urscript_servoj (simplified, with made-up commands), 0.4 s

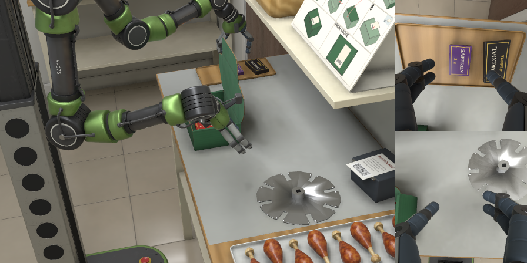R joints 18 -14 122 53 -92 67, 470 -220 142, 56 9 -83, 5 -100 -7, 70, tips 0 -44 145, 12 42 147, -12 43 146. L joints 24 20 80 14 -62 151, 617 442 88, 0 9 -100, 100 -2 0, 82, tips 0 50 145, 12 -49 147, -12 -49 146. Torso joints 747. Base. Camera 183 -1478 996, 11 84 -54, 98 -18 -7
right: servoj([0.3200, -0.2491, 2.1208, 0.9195, -1.5995, 1.1615])
right: rq_move(114)
right: set_thumb([0.000, -0.044, 0.145])
right: set_index([0.012, 0.042, 0.147])
right: set_middle([-0.012, 0.043, 0.146])
left: servoj([0.4128, 0.3468, 1.3975, 0.2418, -1.0818, 2.6347])
left: rq_move(88)
left: set_thumb([0.000, 0.050, 0.145])
left: set_index([0.012, -0.049, 0.147])
left: set_middle([-0.012, -0.049, 0.146])
set_torso([0.747])
set_base([0.000, 0.000, 0.0000])

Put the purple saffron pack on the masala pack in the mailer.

right: rq_move(113)
left: servoj([0.4103, 0.3417, 1.2252, 0.2544, -0.9058, 2.6084])
left: rq_move(164)
left: set_thumb([0.000, 0.030, 0.145])
left: set_index([0.012, -0.029, 0.147])
left: set_middle([-0.012, -0.029, 0.146])
set_base([0.000, 0.000, -0.0001])
